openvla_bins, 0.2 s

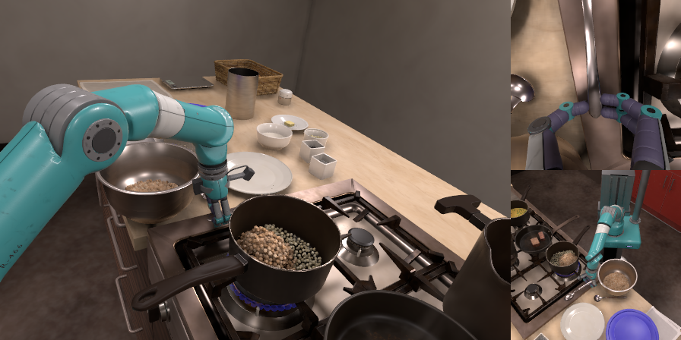R -87 109 742, -1 83 56, 44 51 -74, 13, tips 0 -16 109, 10 12 110, -10 12 109. Camera 1402, 12 -85 -51

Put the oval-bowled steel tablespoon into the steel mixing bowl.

128 128 127 128 128 128 22 128 129 127 128 127 127 128 127 127
